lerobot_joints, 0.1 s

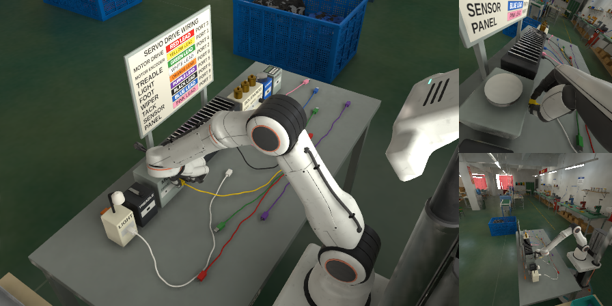R joints -2 29 104 -69 61 124, 665 -122 75, 26 -3 -96, -11 -99 0, 2, tips 19 51 176, 24 86 179, 9 64 89, -15 61 79, -31 59 72. Torso joints 516. Base. Camera -9 609 1095, 40 -62 -67, -84 -54 -1
{"j1.pos": -2.2, "j2.pos": 29.2, "j3.pos": 104.3, "j4.pos": -69.0, "j5.pos": 60.7, "j6.pos": 123.5, "grip.pos": 2, "thumb_x.pos": 19.1, "thumb_y.pos": 51.5, "thumb_z.pos": 175.8, "index_x.pos": 24.5, "index_y.pos": 85.8, "index_z.pos": 179.1, "middle_x.pos": 9.4, "middle_y.pos": 64.1, "middle_z.pos": 88.8, "ring_x.pos": -14.8, "ring_y.pos": 60.9, "ring_z.pos": 79.0, "little_x.pos": -31.4, "little_y.pos": 59.3, "little_z.pos": 71.9, "t1.pos": 515.6, "forward.pos": 0.0, "left.pos": 0.0, "turn_left.pos": 0.0}

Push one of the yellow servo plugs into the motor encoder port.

{"j1.pos": -2.2, "j2.pos": 27.8, "j3.pos": 104.5, "j4.pos": -68.6, "j5.pos": 61.4, "j6.pos": 122.2, "grip.pos": 3, "thumb_x.pos": 19.8, "thumb_y.pos": 50.2, "thumb_z.pos": 175.7, "index_x.pos": 25.5, "index_y.pos": 87.8, "index_z.pos": 179.1, "middle_x.pos": 9.4, "middle_y.pos": 64.2, "middle_z.pos": 88.7, "ring_x.pos": -15.1, "ring_y.pos": 61.4, "ring_z.pos": 78.5, "little_x.pos": -30.8, "little_y.pos": 59.2, "little_z.pos": 71.9, "t1.pos": 515.6, "forward.pos": -0.3, "left.pos": 0.0, "turn_left.pos": 0.0}
